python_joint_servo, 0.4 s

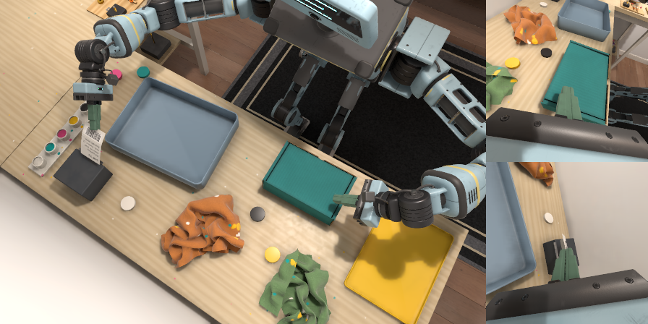R joints 115 57 -53 68 -83 58 -101, 734 -434 173, 75 42 -51, 56 2 83, 0. L joints 128 68 -81 99 -49 68 -53, 542 264 125, 14 -76 -64, -98 -17 0, 0. Torso joints 254. Base. Camera 889 241 1124, -28 -24 -93, -54 84 -5
right.servo_j([2.006, 0.994, -0.918, 1.183, -1.453, 1.020, -1.763])
right.gripper.move(0.000)
left.servo_j([2.239, 1.194, -1.413, 1.727, -0.851, 1.184, -0.933])
left.gripper.move(0.000)
torso.move(0.254)
base.move(0.000, 0.000, 0.000)

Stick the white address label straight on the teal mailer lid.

right.servo_j([1.977, 1.065, -0.962, 1.608, -1.635, 0.952, -1.337])
left.servo_j([2.240, 1.193, -1.413, 1.727, -0.852, 1.184, -0.932])
